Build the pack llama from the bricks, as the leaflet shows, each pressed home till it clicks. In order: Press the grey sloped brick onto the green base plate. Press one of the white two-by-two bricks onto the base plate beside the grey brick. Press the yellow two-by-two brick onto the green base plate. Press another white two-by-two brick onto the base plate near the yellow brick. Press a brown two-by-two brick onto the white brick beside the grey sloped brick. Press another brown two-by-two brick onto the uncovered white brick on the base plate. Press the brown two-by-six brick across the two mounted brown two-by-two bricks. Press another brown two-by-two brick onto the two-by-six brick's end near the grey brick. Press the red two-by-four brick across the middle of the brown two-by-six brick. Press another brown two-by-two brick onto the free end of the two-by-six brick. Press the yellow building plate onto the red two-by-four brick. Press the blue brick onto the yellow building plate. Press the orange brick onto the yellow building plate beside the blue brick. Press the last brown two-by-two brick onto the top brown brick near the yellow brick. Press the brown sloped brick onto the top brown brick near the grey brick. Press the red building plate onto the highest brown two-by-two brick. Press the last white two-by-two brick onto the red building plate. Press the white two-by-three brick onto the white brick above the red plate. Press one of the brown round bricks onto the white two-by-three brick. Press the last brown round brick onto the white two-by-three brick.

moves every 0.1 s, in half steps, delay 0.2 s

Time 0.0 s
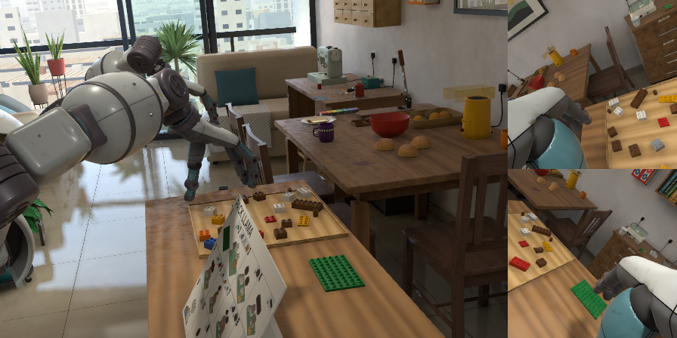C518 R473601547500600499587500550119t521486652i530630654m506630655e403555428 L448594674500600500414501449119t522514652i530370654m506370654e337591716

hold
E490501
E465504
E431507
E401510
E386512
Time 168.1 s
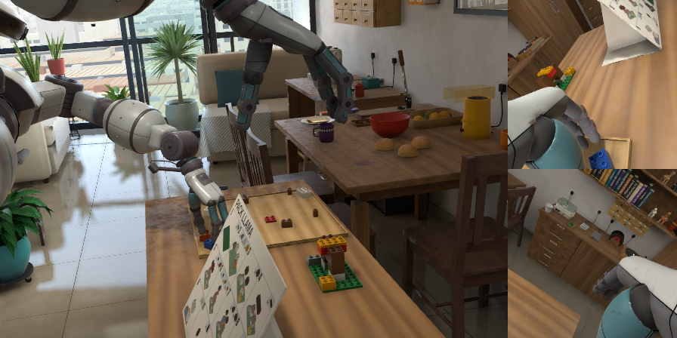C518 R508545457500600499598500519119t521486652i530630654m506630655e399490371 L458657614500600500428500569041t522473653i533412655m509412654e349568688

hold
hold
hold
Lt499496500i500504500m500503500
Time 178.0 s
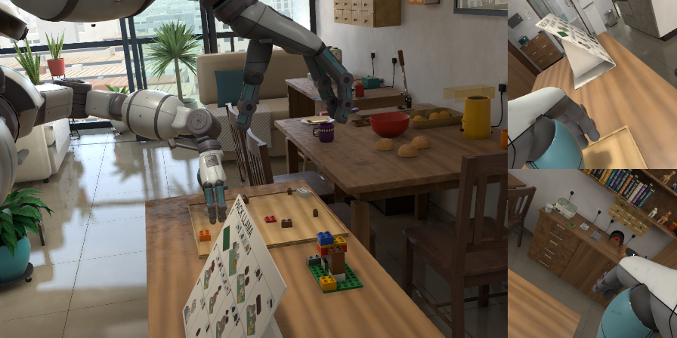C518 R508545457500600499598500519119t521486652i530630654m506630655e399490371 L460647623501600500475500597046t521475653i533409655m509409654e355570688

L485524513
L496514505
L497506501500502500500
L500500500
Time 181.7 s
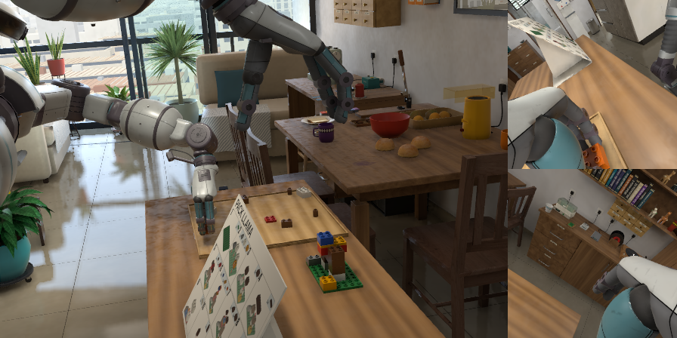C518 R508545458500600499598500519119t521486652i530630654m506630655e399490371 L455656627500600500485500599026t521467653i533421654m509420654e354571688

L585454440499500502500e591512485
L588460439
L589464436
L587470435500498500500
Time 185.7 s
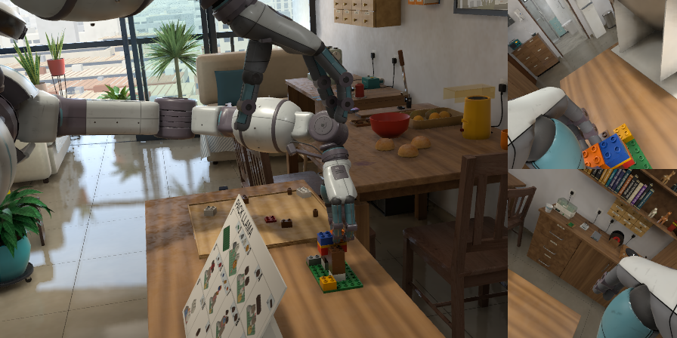C518 R508545457500600499598500519119t521486652i530630654m506630655e399490371 L539642566500600501482499598026t521467653i533422654m508421654e439582641

L496522500
L496526500
L496526500
L502502501
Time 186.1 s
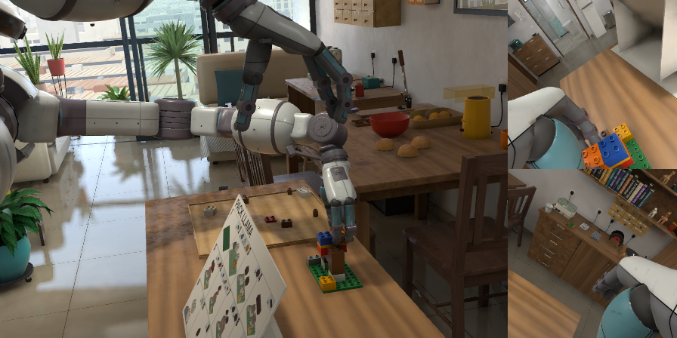C518 R508545457500600499598500519119t521486652i530630654m506630655e399490371 L539643566500600501481499598026t520467653i533422654m508421653e439583641

hold
hold
hold
hold
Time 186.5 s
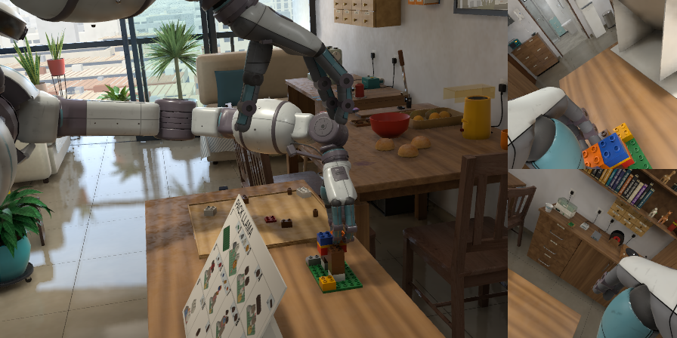C518 R508545457500600499598500519119t521486652i530630654m506630655e399490371 L539643566499600501482498598026t521467653i533422654m508421654e439583641

hold
R502502501 L499502502t502482496i499509498m500508498
L499500502t500496499i500502499m500502499
Lt500501500i500500499m500500499
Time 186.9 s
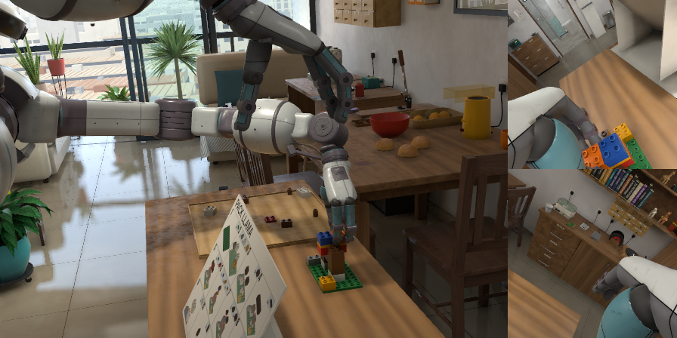C518 R508545457500600499598500519119t521486652i530630654m506630655e399490371 L539643566500600501482499598026t521467653i533422654m508421654e439583641

Li500499500m500499500
Lt500501500
L500498500i500499500m500499500
L500484500t500503500i500497500m500497500
L500470500498500499500t500506500i500492500m500492500
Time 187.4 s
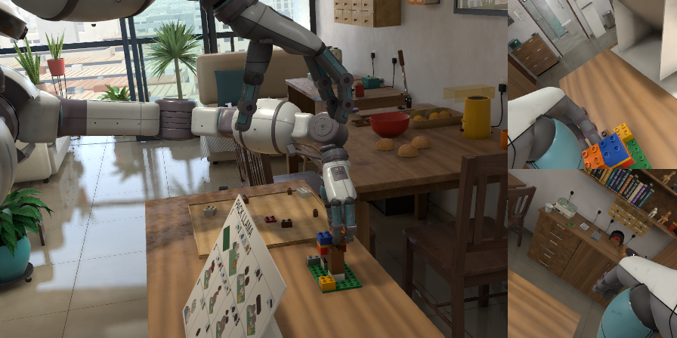C518 R508545457500600499598500519119t521486652i530630654m506630655e399490371 L539643566500600501482499598030t521469653i533419654m509419654e439583641

L500462500t501505500m500493500
L500470500t501501500
L500482500
L500494500
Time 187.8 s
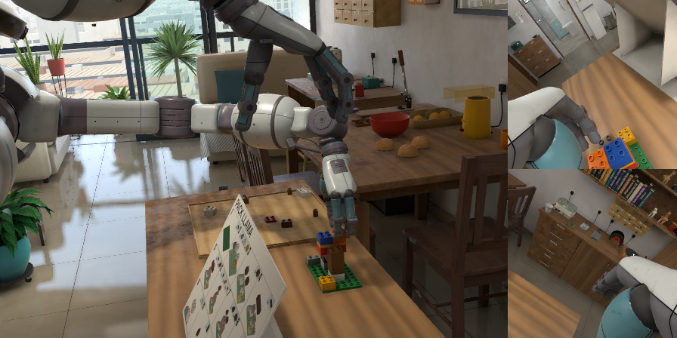C518 R508545457500600499598500519119t521486652i530630654m506630655e399490371 L539638566500600501482499598040t520473653i533414654m509413654e439581642

hold
hold
Li500499500
Lt500504501i499493502m500505498
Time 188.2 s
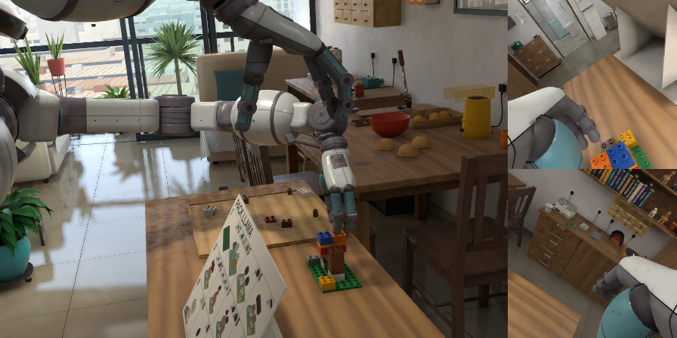C518 R508545457500600499598500519119t521486652i530630654m506630655e399490371 L539635566500600501482499598042t521473653i533411654m509411654e439580642

Lt500516502i496480503m498520485
Lt500528501i495469500m499533461
Lt501531499i492473498m500528450
Lt501522498i493482497m501513463
Lt500514497i494490497m501502479
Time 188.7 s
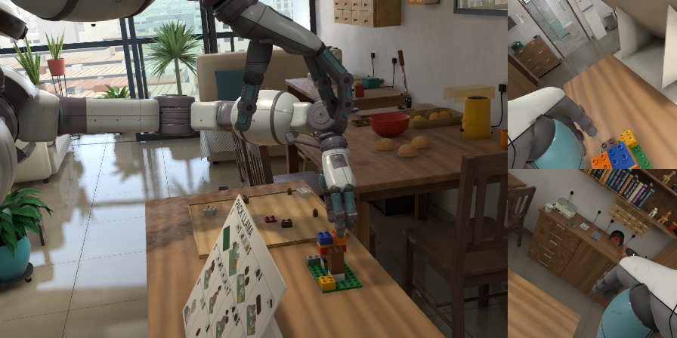C518 R508545457500600499598500519119t521486652i530630654m506630655e399490371 L539635566500600501482499598057t521489655i530391657m507433635e439580642

Lm501500491
hold
L499498502t500498500i500501500m500500498
L497488505498498499500t500494501i500505501
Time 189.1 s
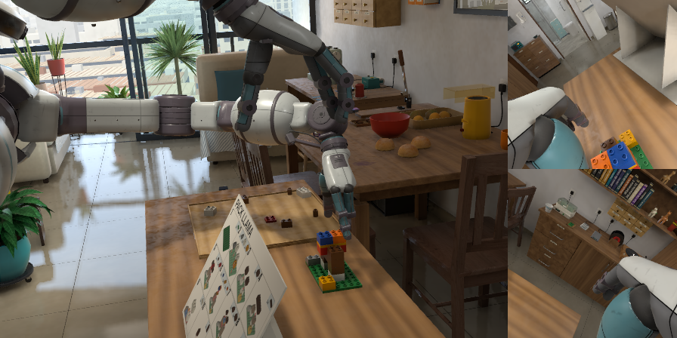C518 R508545457500600499598500519119t521486652i530630654m506630655e399490371 L539635566500600501482499598083t522512653i523372653m508446596e439580642

L493476515498494499500t500491501i500508502e490484517
L483470541500486500500t500490501i500509501e470476541
L469468567500478500500t499490500i499510500e448478564
L457480593499470502500t499490500i499510500e426486580
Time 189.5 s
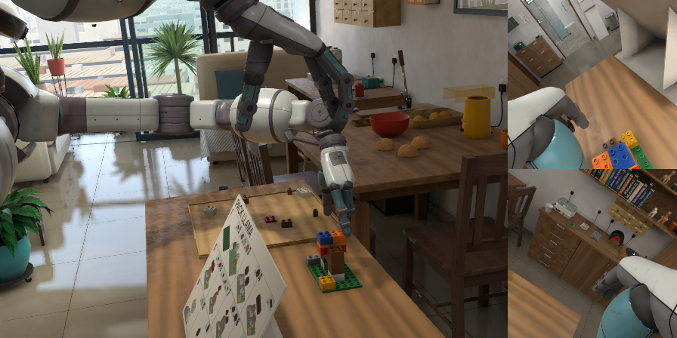C518 R508545457500600499598500519119t521486652i530630654m506630655e399490371 L539633567500600500480500598076t522507653i522376654m508446593e438579644

L452486603499466502500t500490500i500510500e413486583
L452494608500464500500t500489500i500510500e408486579
L451502605500464500500t500489500i500511500e405490573
L455504602500462500500t500490500i500511500e406490565
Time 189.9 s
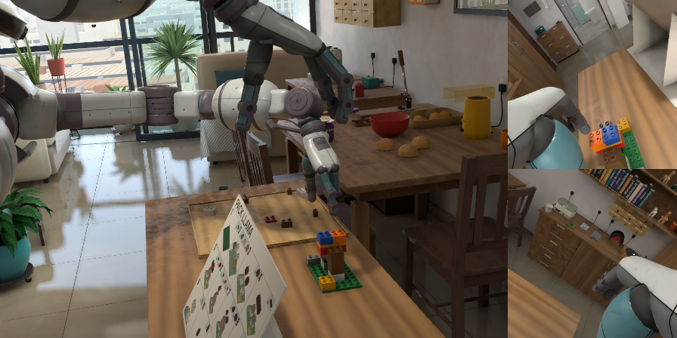C518 R508545457500600499598500519119t521486652i530630654m506630655e399490371 L531628585500600500461500592057t521495653i521389655m508446593e424575659

L456506599499462502500t500490500i500511500e410490556
L456510596499462502500t500491500i500505500e411488549
R500500500 L456512596500464500500t500498500i500505500e414488544
L458512595500464500500t500498500i500504500e416488538
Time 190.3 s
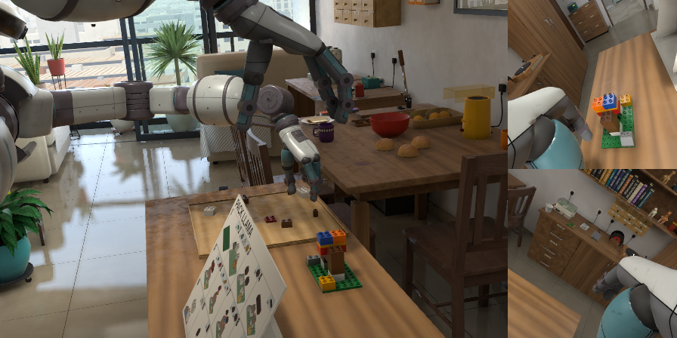C518 R508545457500600499598500519119t521486652i530630654m506630655e399490371 L521629606500600500437500578037t521482653i521403655m508446593e405572673

L457514593500462500500i500502500e419490533
L459514593500462500500t501490499i501509499m500500498e420488529
L457516593502462501500t500498500i500501500m500499500e425488525
L457518593502462501500t500496500i500505500e426490521
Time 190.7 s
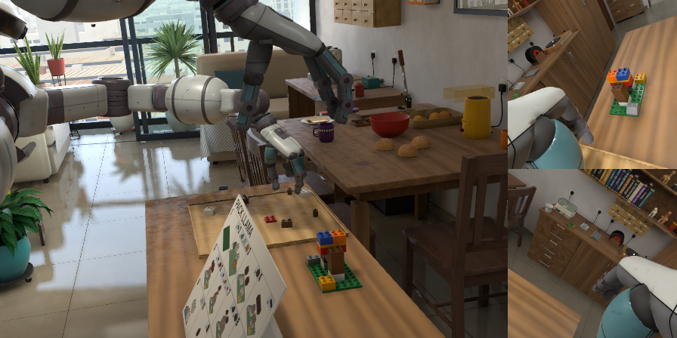C518 R508545457500600499598500519119t521486652i530630654m506630655e399490371 L512631626500600499419500558030t521477653i522408655m508446593e387570681

L459516593500462500500t500503500i500497500m500500501e428490517
L459522593500464500500i500498500e432490515
L456524594500464500500
L456524596502462501500
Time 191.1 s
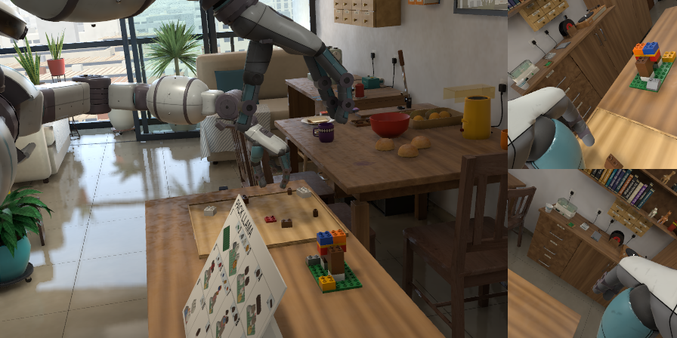C518 R508545457500600499598500519119t521486652i530630654m506630655e399490371 L503634646500600499406500534024t521473653i522412654m509445593e371568686

L456524599502462501500
L456528599502462501500
L454532600500464500500
L454536600501466498500
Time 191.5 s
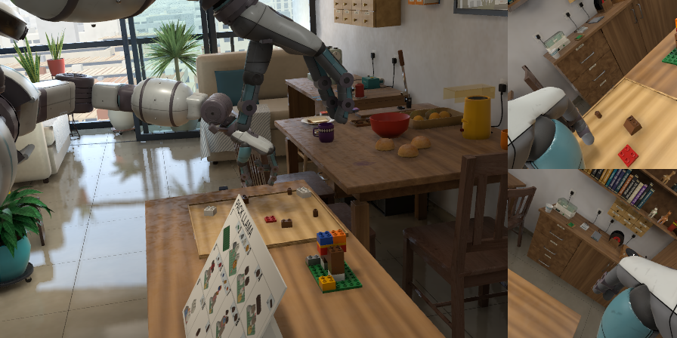C518 R508545457500600499598500519119t521486652i530630654m506630655e399490371 L494639666500600499400500507027t521475653i522409654m509446593e357566688

L456540599503468499500
L463542584502474501500
L472540566502480501500
L482534540
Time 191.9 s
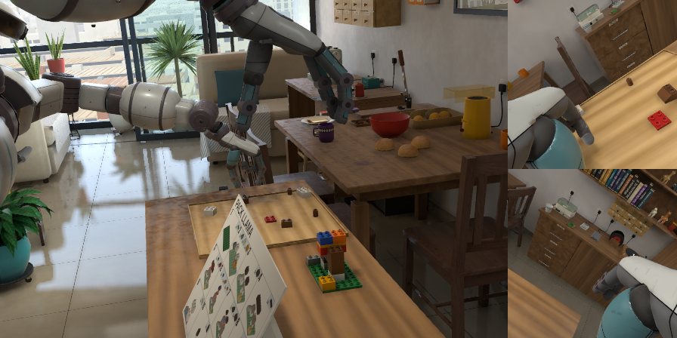C518 R508545457500600499598500519119t521486652i530630654m506630655e399490371 L484647687500600499402500482028t521475653i522409654m509446593e347565689

L492524518
L497512505
L499504502
L500500500
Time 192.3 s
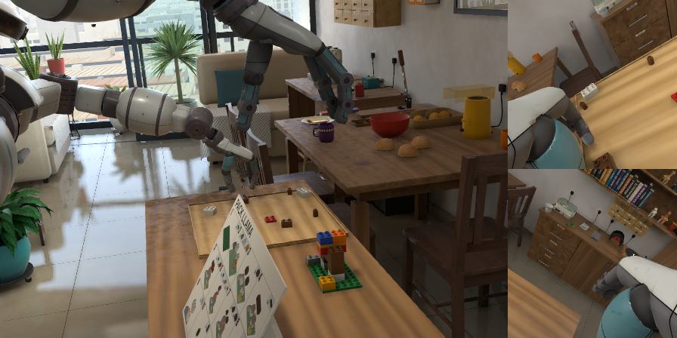C518 R508545457500600499598500519119t521486652i530630654m506630655e399490371 L480654696500600500404500473028t521475653i522409654m509446593e345566689

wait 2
L498508499500498500500
L498518499
L498532499
L500538500e513504500
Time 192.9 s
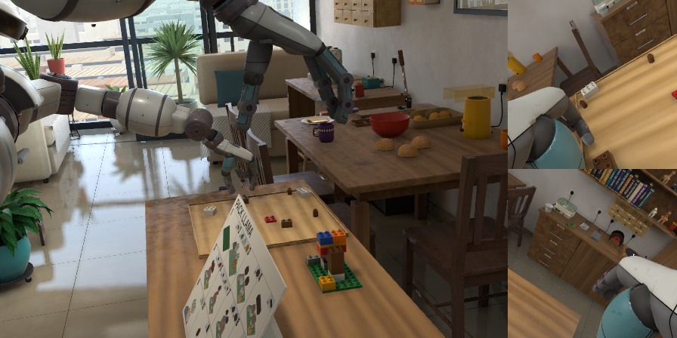C518 R508545457500600499598500519119t521486652i530630654m506630655e399490371 L480655697500600500404500473028t521475653i522409654m509446593e345566689

L498534499e509500500
L500520500
L497512501
L500504500
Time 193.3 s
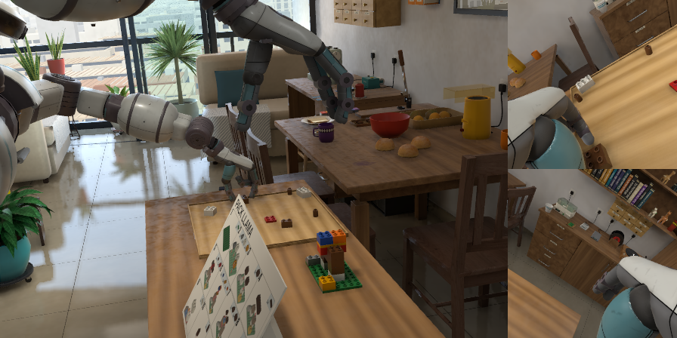C518 R508545457500600499598500519119t521486652i530630654m506630655e399489371 L480661696500600500404500473028t521475653i522409654m509446593e347566689

hold
hold
Lt500498500i500501500
Lt500495500i500504500
hold
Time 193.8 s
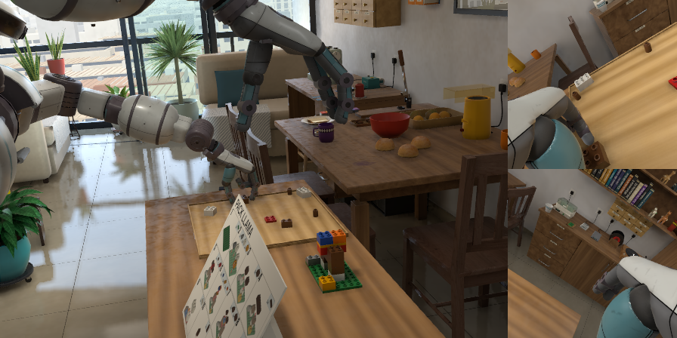C518 R508545457500600499598500519119t521486652i530630654m506630655e399489371 L479663696500600500404500473027t521475653i522409654m509446593e348567688

L499498502t500496500i500504500
Lt500497500i501504500
Lt500497500
Lt499497500i500504500
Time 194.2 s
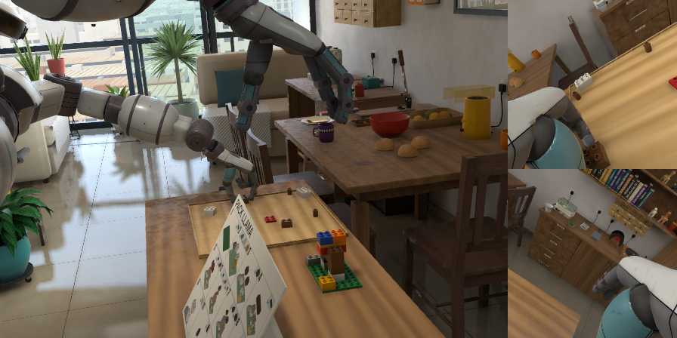C518 R508545457500600499598500519119t521486652i530630654m506630655e399489371 L479663696500600500404500473021t522470653i522413654m509446593e348567688

Lt500497500i500504500
Lt500496500
Lt500498500i500502500
Lt501492498i501508498m500500498
Lt501485496i502515496m500501496
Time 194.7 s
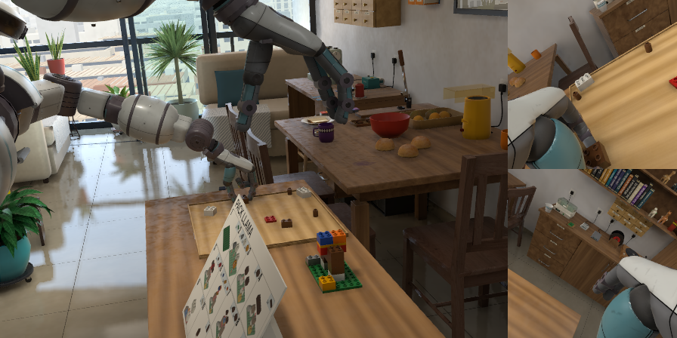C518 R508545457500600499598500519119t521486652i530630654m506630655e399489371 L479663697500600500404500473015t521467653i523417655m509446593e347567688

Lt502483495i503517495
Lt502482495i503518495m500500496
Lm500500496
Lt501483496m500500496
Lm500500496
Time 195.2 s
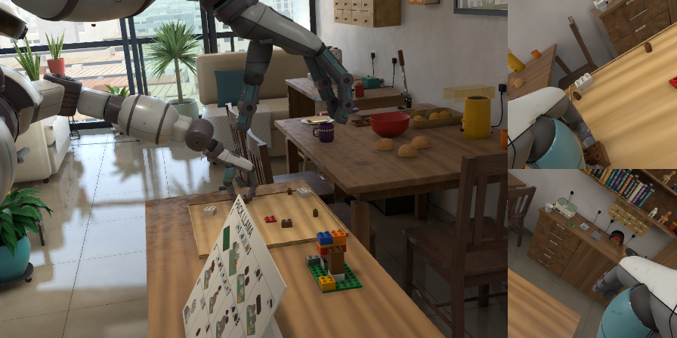C518 R508545457500600499598500519119t521486652i530630654m506630655e399490371 L479663697500600500404500473012t522465653i524418654m509447588e347567688

L501498498
L503490495t502483495m500500496
L506480487
L515476463
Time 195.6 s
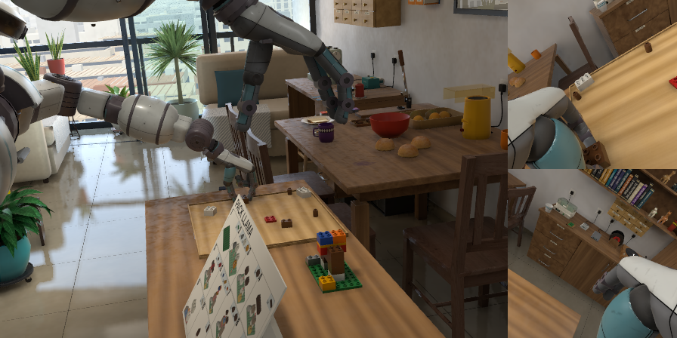C518 R508545457500600499598500519119t521486652i530630654m506630655e399489371 L479663697500600500404500473012t521465653i524419654m509446584e347567688

L526474435m500499498
L535472410500502500500
L540470399
L542472394500502500500m500499499
